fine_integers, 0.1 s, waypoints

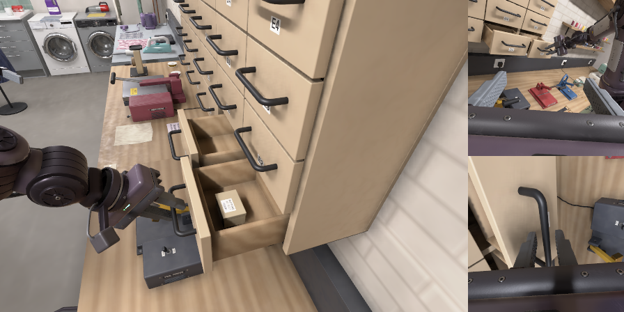R 333 -589 54, 57 -37 -74, -53 52 -67, 26. L 376 -1 182, 1 -100 -7, -95 -3 31, 110. Camera 95 -839 454, 70 35 -63, 46 -89 2
33270,-58917,5376,-10668,23802,-8513,2568,37632,-145,18162,14066,-10105,9503,11000

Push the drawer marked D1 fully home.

33003,-58418,6158,-10664,23929,-8528,2568,37643,-168,18165,14056,-10110,9516,11000
